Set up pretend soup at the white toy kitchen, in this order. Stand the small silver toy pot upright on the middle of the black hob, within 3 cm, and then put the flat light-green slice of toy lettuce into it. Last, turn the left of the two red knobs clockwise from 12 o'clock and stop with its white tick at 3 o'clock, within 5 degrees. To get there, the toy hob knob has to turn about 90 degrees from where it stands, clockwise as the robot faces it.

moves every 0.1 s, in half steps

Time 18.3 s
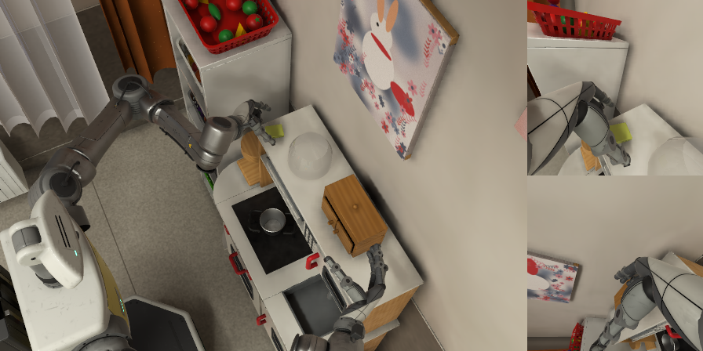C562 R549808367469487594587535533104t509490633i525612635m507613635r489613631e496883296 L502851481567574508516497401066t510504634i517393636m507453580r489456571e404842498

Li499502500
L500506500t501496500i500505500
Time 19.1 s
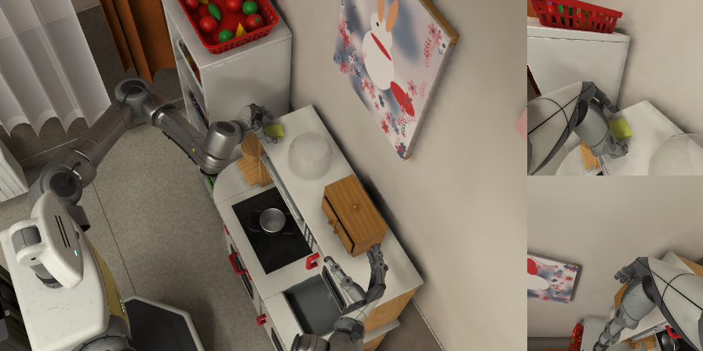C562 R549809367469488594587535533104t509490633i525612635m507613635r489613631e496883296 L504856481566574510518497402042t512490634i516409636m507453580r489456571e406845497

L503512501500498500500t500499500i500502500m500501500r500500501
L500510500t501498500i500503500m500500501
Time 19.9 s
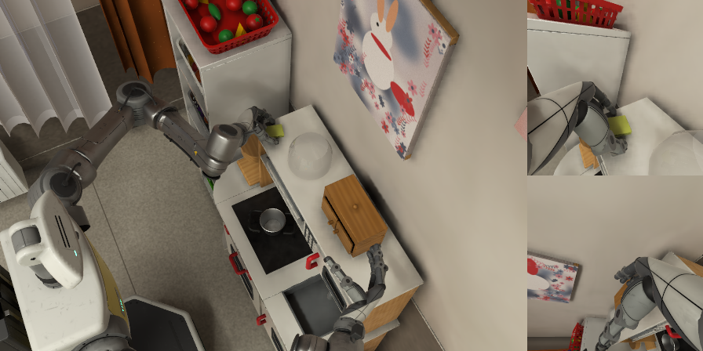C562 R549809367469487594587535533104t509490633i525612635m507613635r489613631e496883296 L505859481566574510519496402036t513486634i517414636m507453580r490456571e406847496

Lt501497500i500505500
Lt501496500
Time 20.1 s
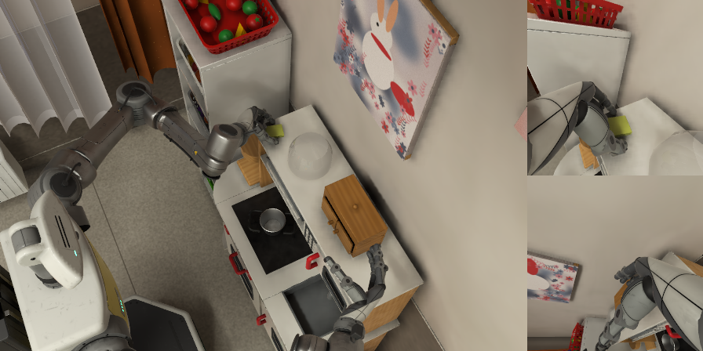C562 R549809367469487594587535533104t509490633i525612635m507613635r489613631e496883296 L505859481566574510519496402035t513486634i517417636m507453580r489456571e406847496

Li500505500
Li500505500
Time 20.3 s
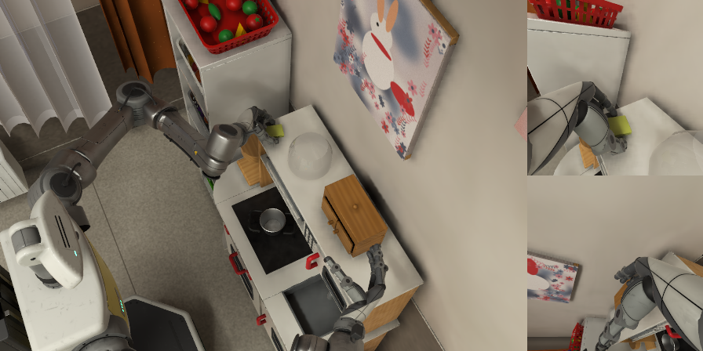C562 R549809367469487594587535533104t509490633i525612635m507613635r489613631e496883296 L505859481566574510519496402031t513484634i517419636m507453580r489456571e406847496

Lt501497500i500506500
Lt501496500i500506500
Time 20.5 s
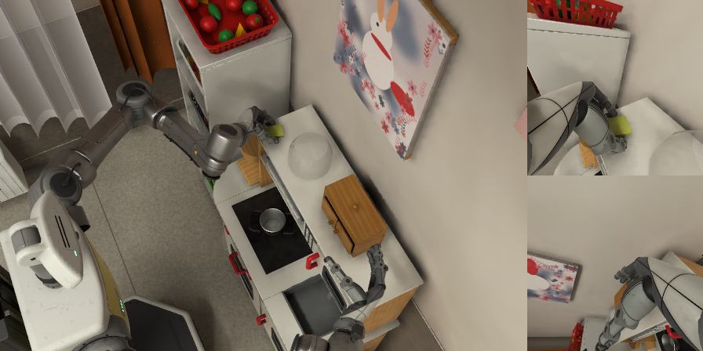C562 R549809367469487594587535533104t509490633i525612635m507613635r489613631e496883296 L505859481566574510519496402029t513483634i517423636m507453580r489456571e406847496

Lt501496500i500506500
Lt501495500i500506500
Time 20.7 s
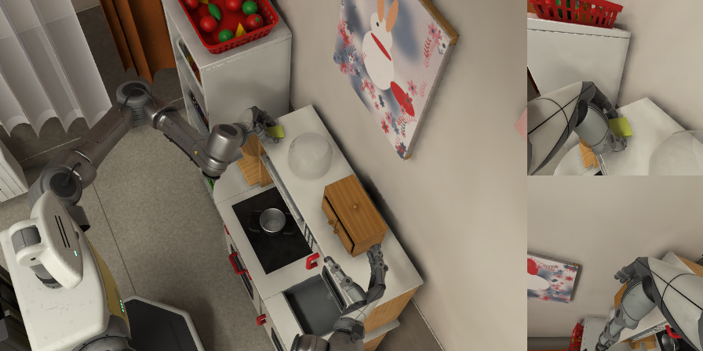C562 R549809367469487594587535533104t509490633i525612635m507613635r489613631e496883296 L505859481566574510519496402026t513481634i517426636m507453580r489456571e406847496

Lt501495500i500506500
Lt500497500i499504499
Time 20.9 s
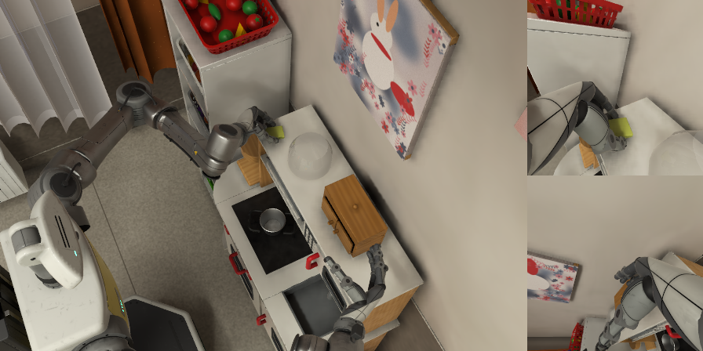C562 R549809367469487594587535533104t509490633i525612635m507613635r489613631e496883296 L505859481566574510519496402024t513481634i517428636m507453580r489456571e406847496

Lt500492499i500509497m500500498r500500498
Lt501486498i502513496m500500496r500500497
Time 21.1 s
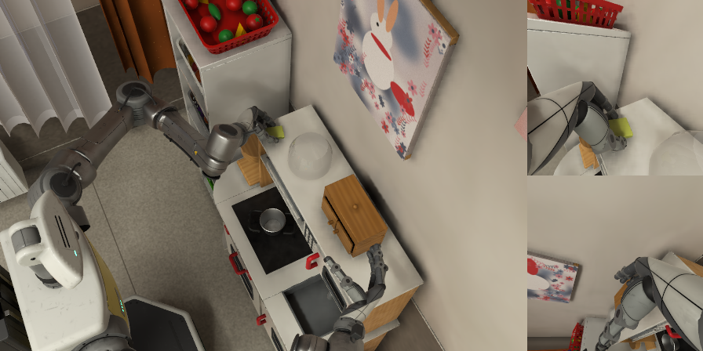C562 R549809367469487594587535533104t509490633i525612635m507613635r489613631e496883296 L505859481566574510519496402024t513481634i516429636m507453580r489456571e406847496

Lt501484497i502514496r500500497
Lt501482497i502514496m500500497r500500497
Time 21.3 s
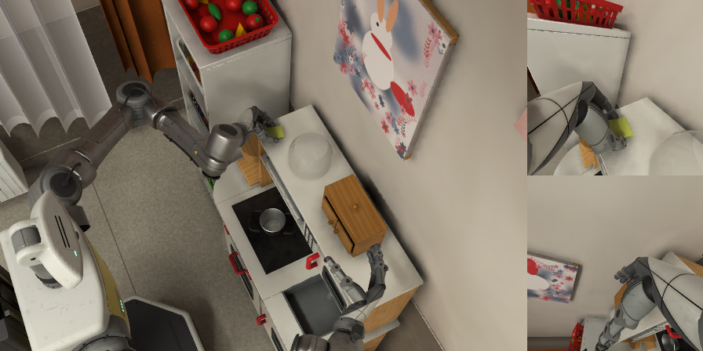C562 R549809367469487594587535533104t509490633i525612635m507613635r489613631e496883296 L505859481566574510519496402023t513480634i517429635m507453577r489456569e406847496

Lt501483497m500500497r500500497
Lt501484497i502515496m500500497r500500497
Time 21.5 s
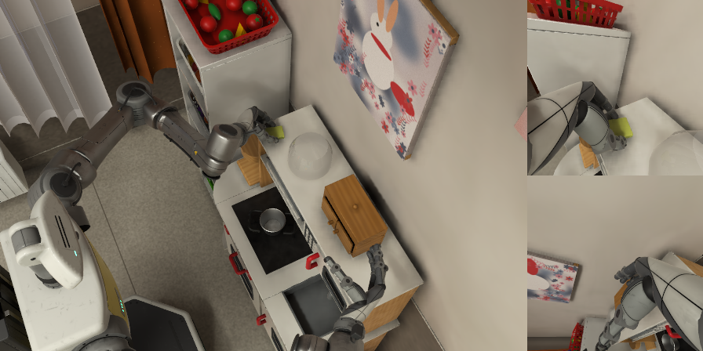C562 R549809367469487594587535533104t509490633i525612635m507613635r489613631e496883296 L505859481566574510519496402023t514480634i517429635m507453575r489456567e406847496

Lt501484497m500500497r500500497
Lt501484497m500500497r500499497
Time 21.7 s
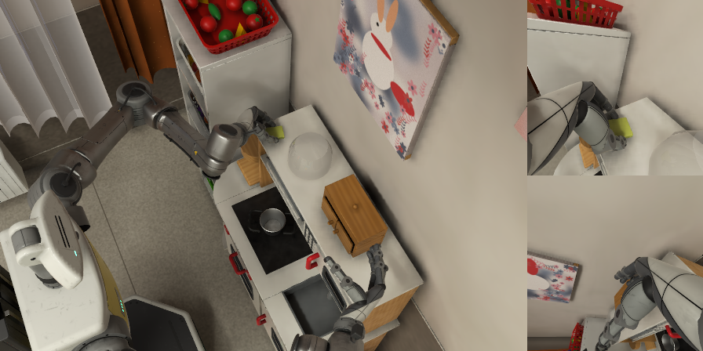C562 R549809367469487594587535533104t509490633i525612635m507613635r489613631e496883296 L505859481566574510519496402023t514480634i517429635m507453573r489456565e406847496

L497498499t501484497m500500497r500499497
L495484499500502500500t501484497m500500497r500499497
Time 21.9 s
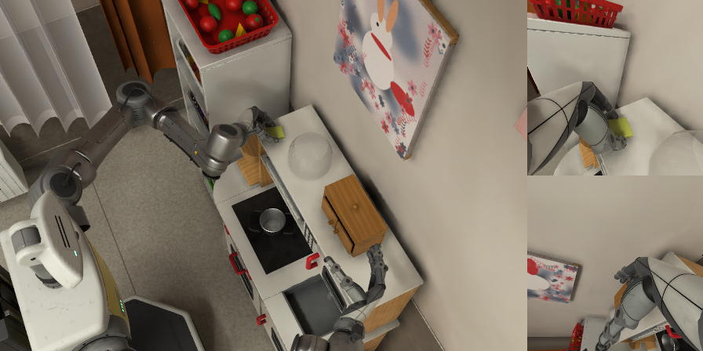C562 R549809367469487594587535533104t509490633i525612635m507613635r489613631e496883296 L505859481566574510519496402023t514480634i517429635m507453571r489455563e406847496

L488468495497506502500t501484497m500500497r500499498e497480506
L469456486491512505500t500488498i501511497m500499498e481470515
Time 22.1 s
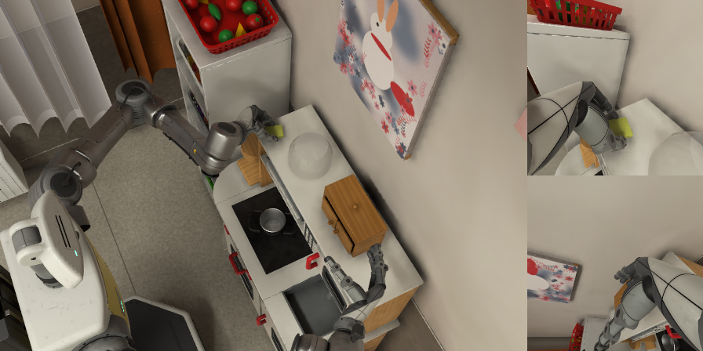C562 R549809367469487594587535533104t509490633i525612635m507613635r489613631e496882296 L504856481566575508517495402023t514480634i517429636m507453569r489455561e405845497

L446452474486520508500t500492499i501507498r500499499e464470521
L425464458483524510500t500491499i501508498r500499500e452478521
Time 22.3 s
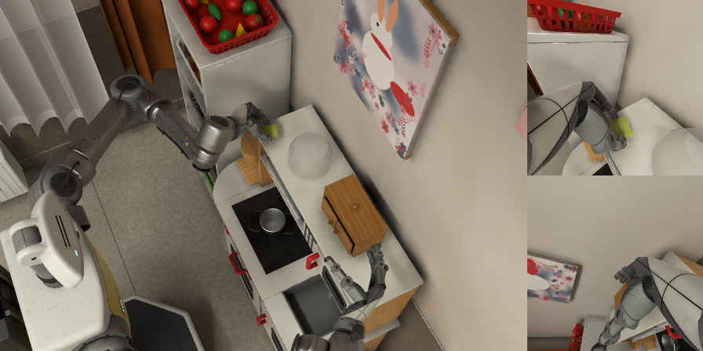C562 R549809367469487594587535533104t509490633i525612635m507613635r489613631e496883296 L499852478564577500511491401023t514480634i516429636m507452568r489454561e401842499

L417484444482526513500t500490499i501510498e450488517
L428520435484524516500t500488498i501511497e462504510
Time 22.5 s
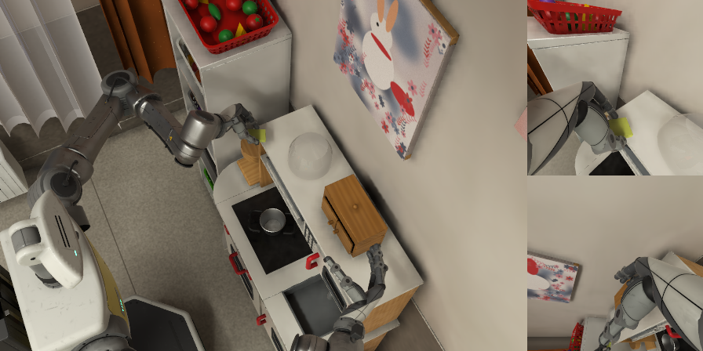C562 R549808367469487594587535533104t509490633i525612635m507613635r489613631e496882296 L490850472561579490503485401024t514480634i516429636m507452568r489454561e396841501

L449552432487520517500t500487498i502513497
L477578440490514515500t500485497i502514496r500500499
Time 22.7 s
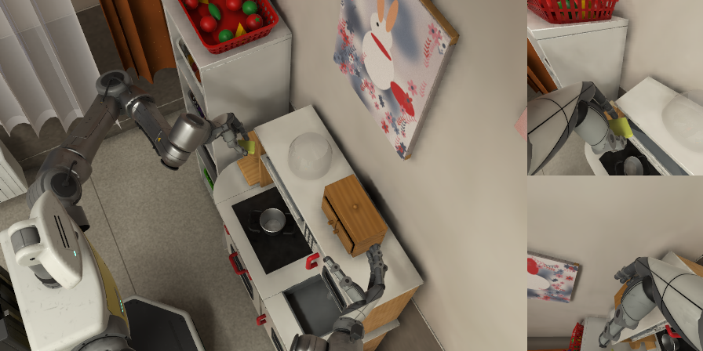C562 R549808367469488594587535533104t509490633i525612635m507613635r489613631e497883296 L484855465555581482496481402023t514480634i516429636m507452568r489454561e394843501

L496596449495508512500t500484497i502515496m500499499
L507604457500502507500t500486498i502513497
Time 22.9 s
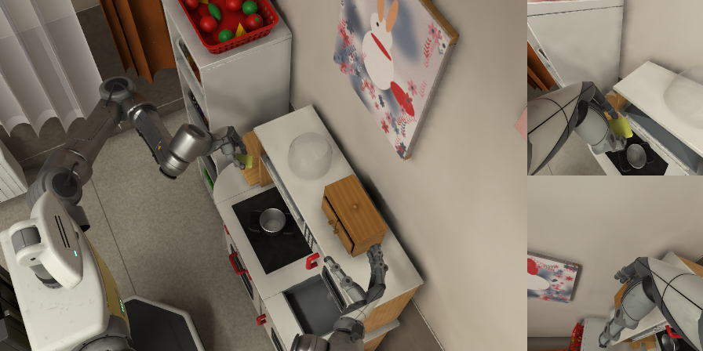C562 R549809367469488594587535533104t509490633i525612635m507613635r489613631e497883296 L484865460551583479494479402023t514480634i516429635m507452568r489454560e395849499

L512606461503500505500t499491499i501509498e520562470
L515606461505498501500t499493499i501508498m500500501r500500501e517560469
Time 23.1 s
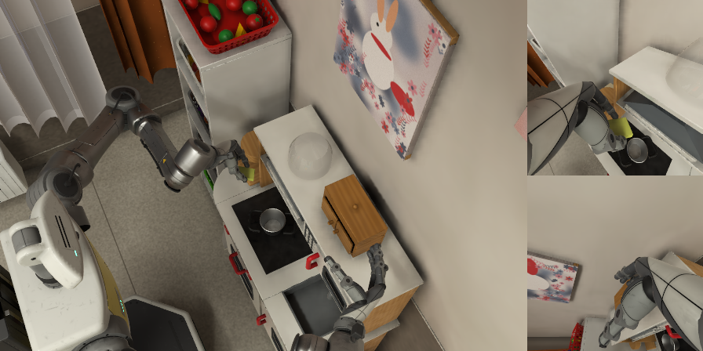C562 R549809367469488594587535533104t509490633i525612635m507613635r489613631e496882296 L485876456549585480495480402024t514480634i516429636m507451567r489454560e396856496

L516604463506498499500t499491499m500501502e516560468
L517606465508498498500t499489498i502510497e513562467
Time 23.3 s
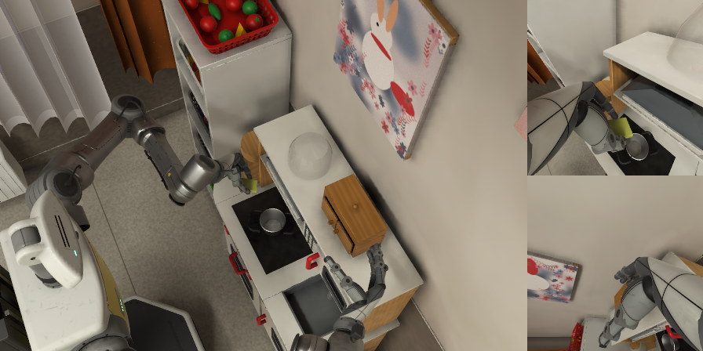C562 R549809367469487594587535533104t509490633i525612635m507613635r489613631e496882296 L487887452550585482496482402024t513480634i516429636m507452568r489454561e398862493

L520604467510500497500t499488498i502511497m499500500e516560463
L527604471510500497500t499486498i502512497m500499499e514554464
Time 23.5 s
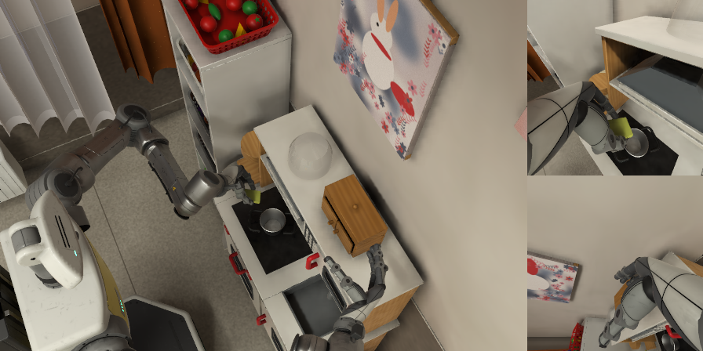C562 R549809367469487594587535533104t509490633i525612635m507613635r489613631e496883296 L489899449550585485495485401023t514480634i517429635m507452569r489454561e400868489

L534602476509502495500t500485497i502514496r500500499e519548461
L542598485509502495500t500483497i502515496e520540463
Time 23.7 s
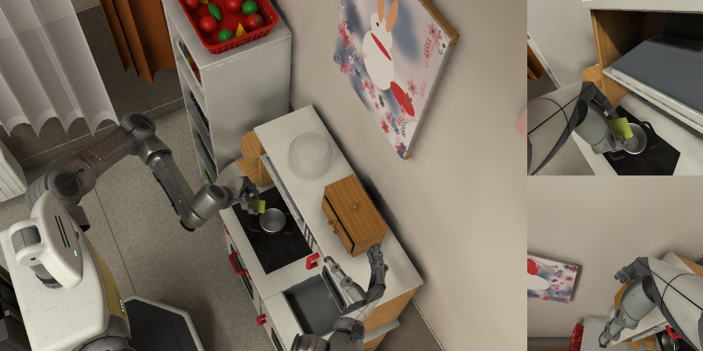C562 R549809367469488594587535533104t509490633i525612635m507613635r489613631e496882296 L493910446551585488495489401024t514480634i517429635m507451568r489454561e402873485

L543588494510502497500t500484497e523534464
L539572500510500497500t499484497e521524469
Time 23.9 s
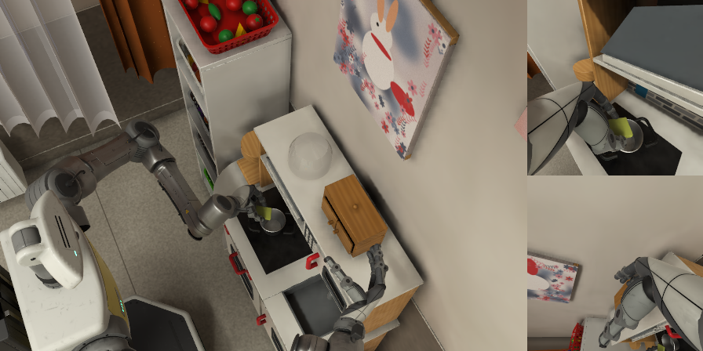C562 R549809367469488594587535533104t509490633i525612635m507613635r489613631e496882296 L498919445551585490494492401023t514480634i517429635m507451568r489454560e404877481

L533558504508500498500t499484497e518518476
L524542505t499484497e513512483
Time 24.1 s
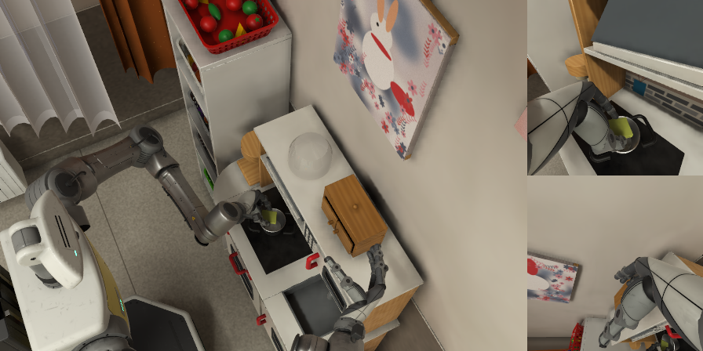C562 R549809367469487594587535533104t509490633i525612635m507613635r489613631e496882296 L502926446552585493494495400023t514480634i517429635m507451568r489454560e406879478

L516528504503502498500t499484497e510508490
L507512505t499484497
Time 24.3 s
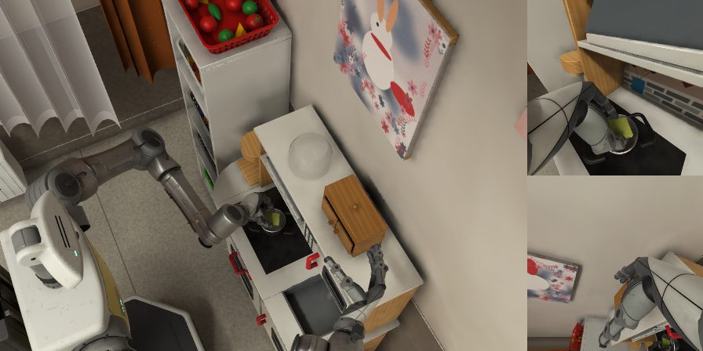C562 R549809366469487594587535533104t509490633i525612635m507613635r489613631e496883296 L504930446552585493493496400023t514480634i517429635m507451568r489454560e407880477

L501502502t499486498i502513497
L498498501t499491498i501508498
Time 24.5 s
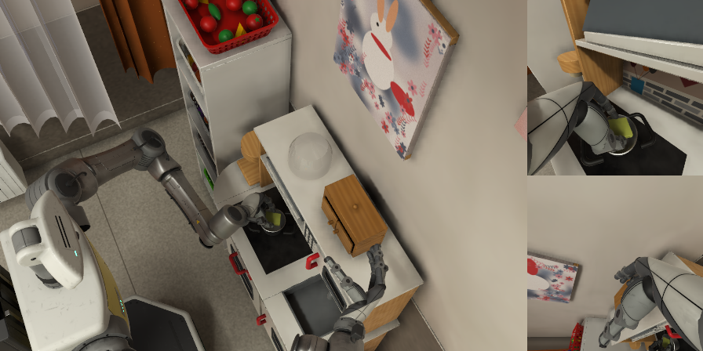C562 R549809367469487594587535533104t509490633i525612635m507613635r489613631e496883296 L504930446552585494493497400023t514480634i517429636m507451568r489454560e407880477

Lt498492499i500507499r500500501
L498500501t498492498i500507498m500501501
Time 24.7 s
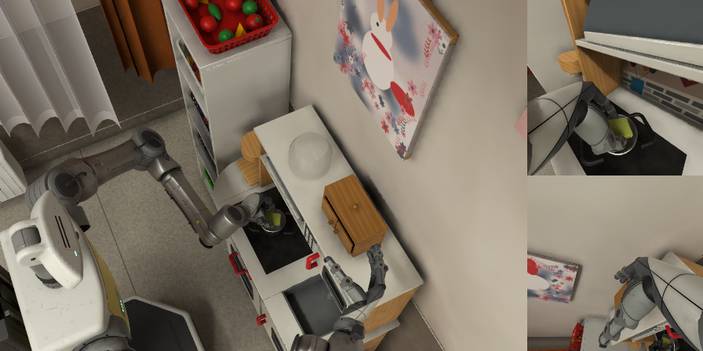C562 R549809366469487594587535533104t509490633i525612635m507613635r489613631e496883296 L504930446552585494493497400024t514480634i517429636m507451568r489454560e407880477

L498508501t499492499m500501502r500500502
L499516498t498492499i501508498e492520486
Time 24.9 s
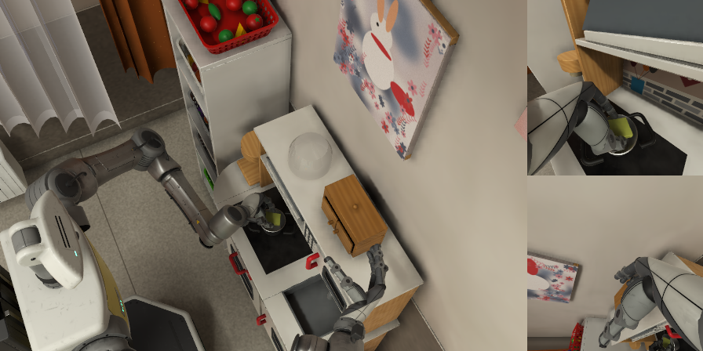C562 R549809366469487594587535533104t509490633i525612635m507613635r489613631e496883296 L504931446552585494493497400024t514480634i516429636m507452569r489454561e407880477

L499520498t498492499r500501501e489526481
L497520499t498492499e490524483
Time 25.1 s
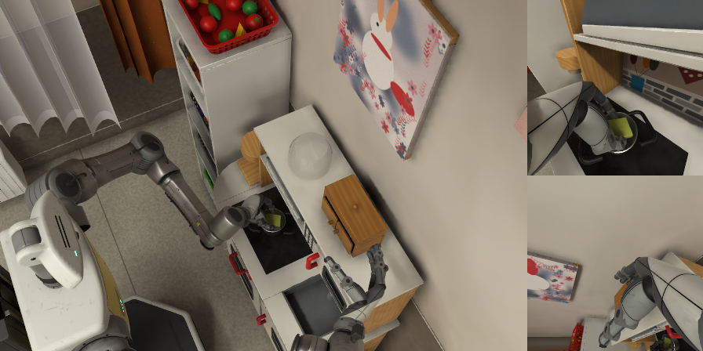C562 R549809367469487594587535533104t509490633i525612635m507613635r489613631e496882296 L504933446552585493493497400024t513480634i516429636m507452570r489454562e406883475

Lt498492499
Lt498492499
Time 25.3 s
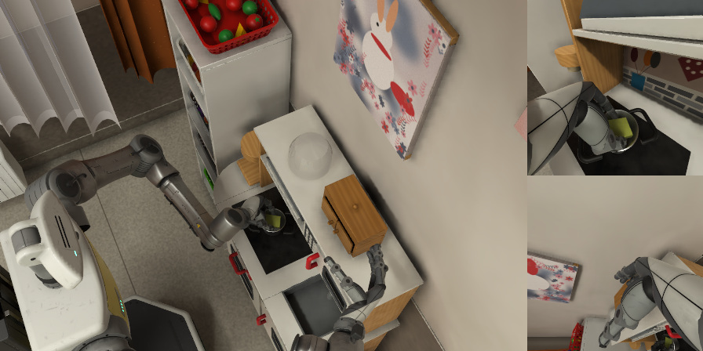C562 R549809366469487594587535533104t509490633i525612635m507613635r489613631e496883296 L504935446552585494493497400024t513480634i516429636m507452570r489455562e405884474

L498498501t498492499
Lt498492499
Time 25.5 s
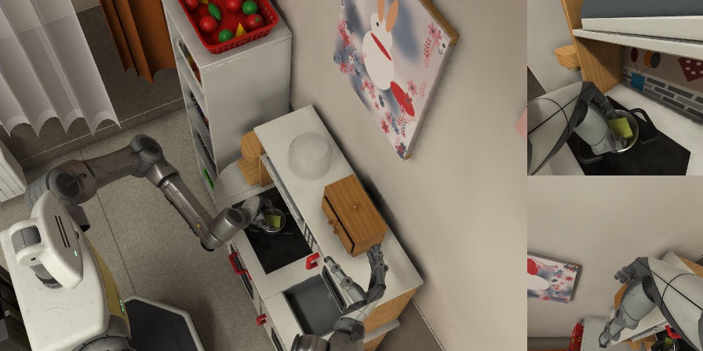C562 R549809367469487594587535533104t509490633i525612635m507613635r489613631e496883296 L504935446552585494493497400024t513480634i516429636m507452570r489455562e405884474

Lt498494499i501506499
Lt499498500i500502500
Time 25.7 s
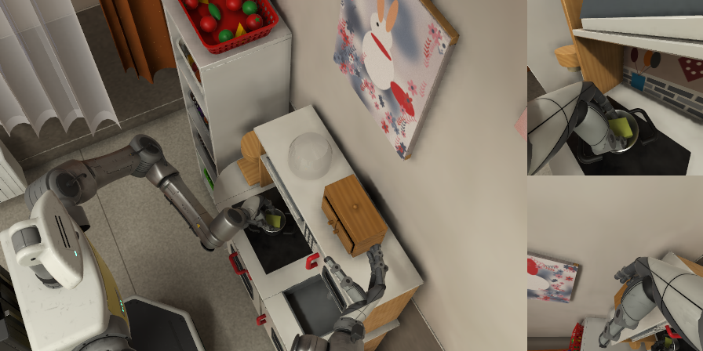C562 R549809367469487594587535533104t509490633i525612635m507613635r489613631e496883296 L504935446552585494493497400024t513480634i516429636m507452570r489455562e405884474

Lt500501500i500499500
hold
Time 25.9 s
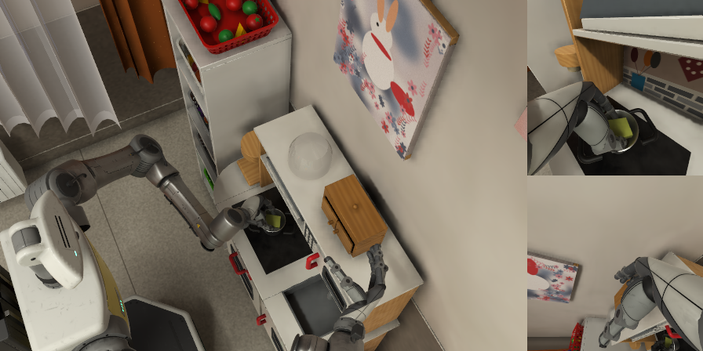C562 R549809366469487594587535533104t509490633i525612635m507613635r489613631e496883296 L504935446552585494493497400025t513481634i516428636m507452570r489455562e405884474

Lt500501500i500499500
Lt500501500
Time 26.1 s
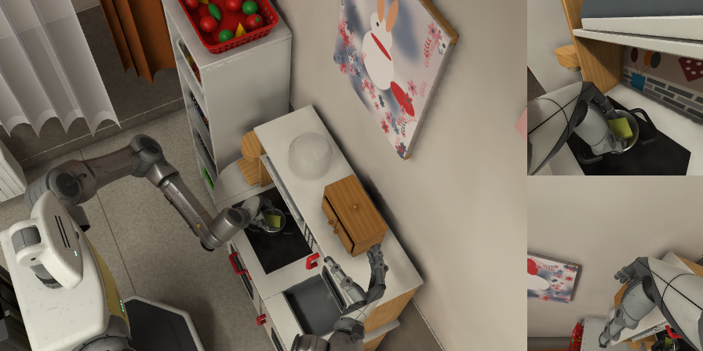C562 R549809367469487594587535533104t509490633i525612635m507613635r489613631e496883296 L504935446552585494493497400026t513482634i516427636m507452570r489455562e405884474

Lt500503500i500497500
Lt499503500
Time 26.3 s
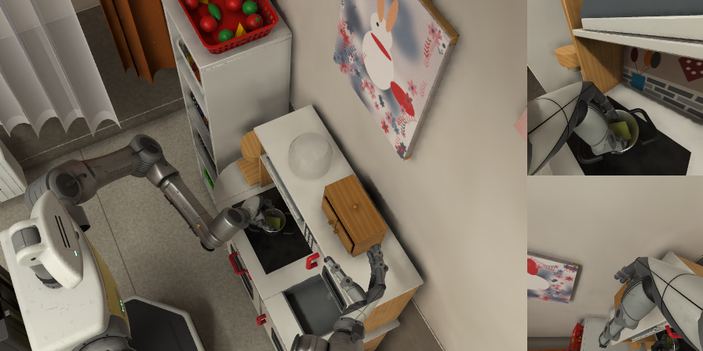C562 R549809367469487594587535533104t509490633i525612635m507613635r489613631e496883296 L504935446552585494493497400027t513482634i516426636m507452570r489455562e405884474

hold
hold
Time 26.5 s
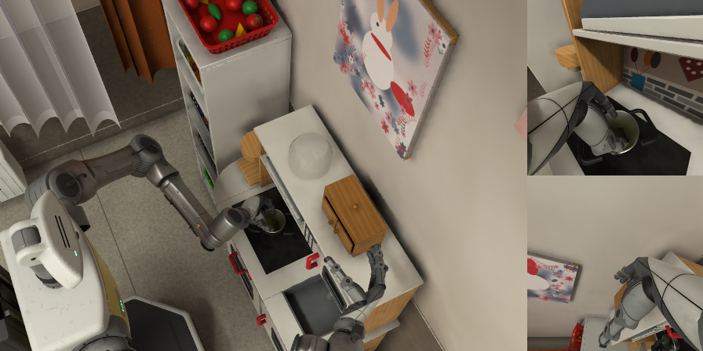C562 R549809367469487594587535533104t509490633i525612635m507613635r489613631e496883296 L504935446552585494493497400030t513484634i516424636m507452570r489455562e405884474

L497496499t500502500
L499482498
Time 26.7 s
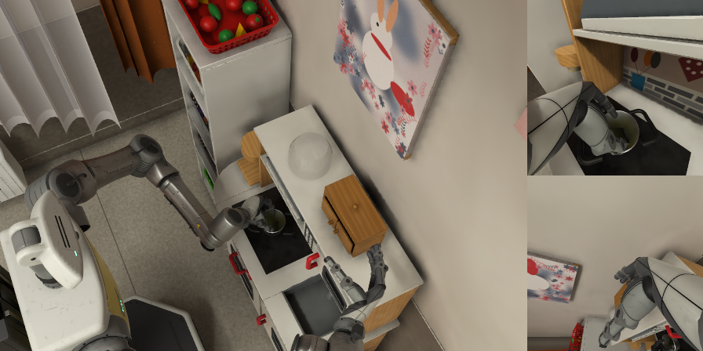C562 R549809367469487594587535533104t509490633i525612635m507613635r489613631e496883296 L504935446552585494493497400030t513484634i516424636m507452570r489455562e405884474

L497468499
L494464497508506498500t500499500i500498500m500501503r500501503
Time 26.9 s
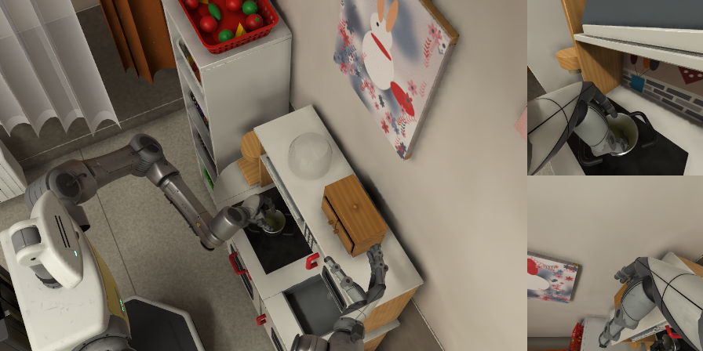C562 R549809366469487594587535533104t509490633i525612635m507613635r489613631e496883296 L504932446552585493493497400031t513486634i516424636m507452570r489455562e405884475

L488470495516512495500t501497500i500496500m500501506r500501505
L483478494522516494500t501495500m500500507r500501506
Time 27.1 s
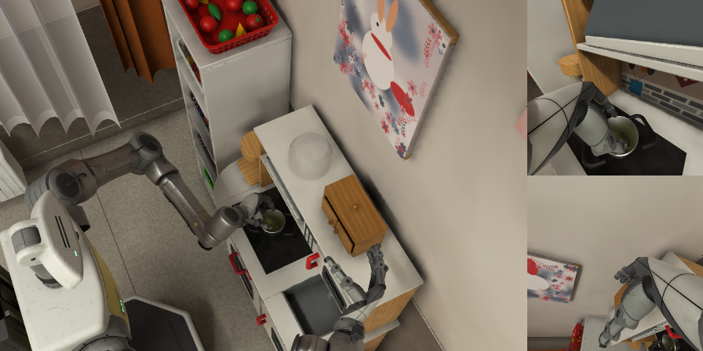C562 R549809366469487594587535533104t509490633i525612635m507613635r489613631e496883296 L503928446553584496489502401031t513484634i516422636m507453573r489456565e404883476

L477482492525518495500m500500506r500501505e496486514
L471484489528520496500t501496500r500501504e493486516
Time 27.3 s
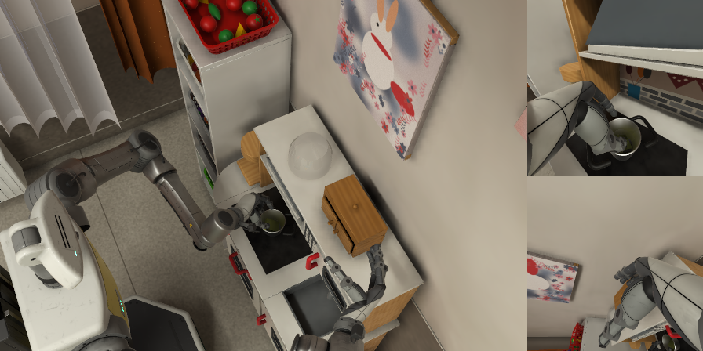C562 R549809366469487594587535533104t509490633i525612635m507613635r489613631e496883296 L501927445555584500483511402029t513481634i516420636m507453577r489456569e404882477

L464486490528520496500m500500502e488488516
L458490492530520496500e484490516
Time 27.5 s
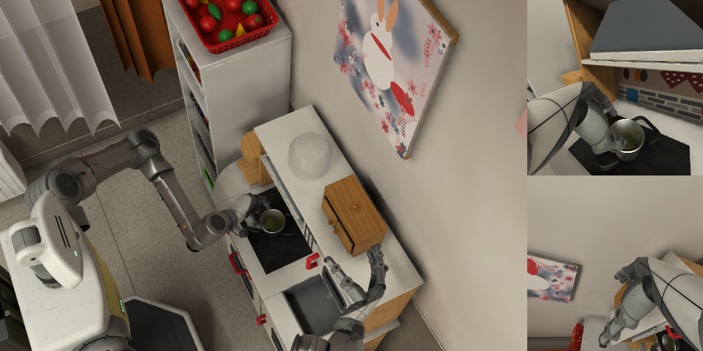C562 R549809366469487594587535533104t509490633i525612635m507613635r489613631e496883296 L497925444556583505476522405027t514480634i516420636m507453579r489457571e402880479

L455492494532520495500t500499500m500500501e481490515
L451496491534520494500e480492514
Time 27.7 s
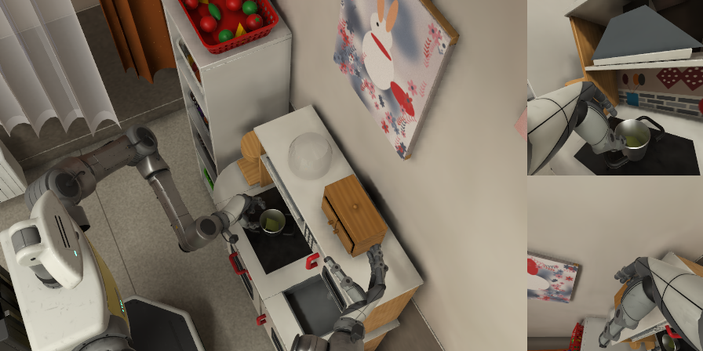C562 R549809367469487594587535533104t509490633i525612635m507613635r489613631e496882296 L493924444558581510470533411026t514479634i516420636m507453579r489457571e400879481

L450502494534520494500e482494513
L451506496533518497500e484494512
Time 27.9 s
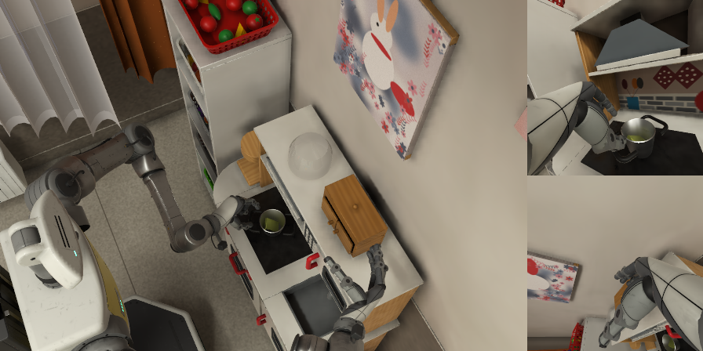C562 R549809366469487594587535533104t509490633i525612635m507613635r489613631e496883296 L488924443560578516464544418026t514479634i516420636m507453580r489457571e398878482

L453508495534518499500
L454510496536518498500
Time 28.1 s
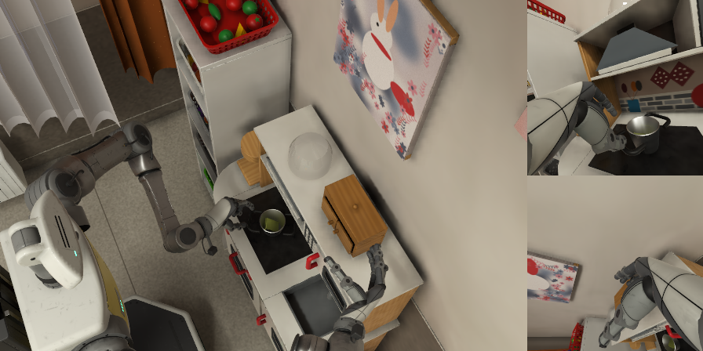C562 R549809367469487594587535533104t509490633i525612635m507613635r489613631e496882296 L483925443562575521459554426026t514479634i516420636m507453580r489457571e396878483

L456516495536518498500
L459520496536516498500
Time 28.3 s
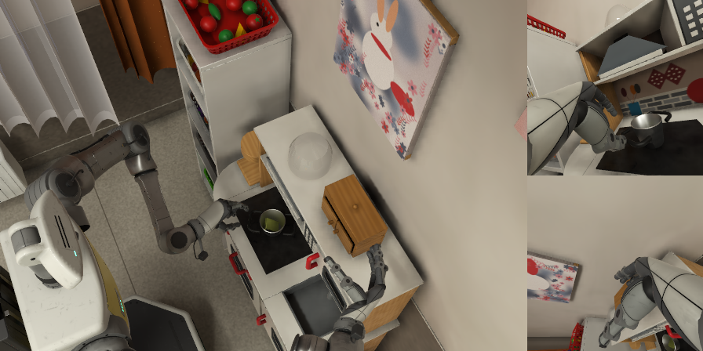C562 R549809367469487594587535533104t509490633i525612635m507613635r489613631e496882296 L479926443564572527456564437026t514479634i516420636m507453580r489457571e395878484

L460522498536516498500e473514497
L460524498534516499500
